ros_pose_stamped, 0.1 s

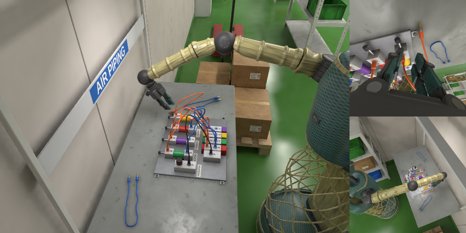R 867 -416 108, -54 9 -84, -58 -76 29, 30. Base. Camera 865 862 1078, -2 -77 -64, -100 6 -4
pose: {position: {x: 0.8671, y: -0.4162, z: 0.1075}, orientation: {x: 0.897, y: -0.341, z: -0.277, w: 0.057}}
gripper: {position: 0.0299}
base: {forward: 0.0000, left: 0.0000, turn_left: 0.000}

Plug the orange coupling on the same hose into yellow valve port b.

pose: {position: {x: 0.8606, y: -0.4286, z: 0.1039}, orientation: {x: 0.840, y: -0.456, z: -0.278, w: 0.093}}
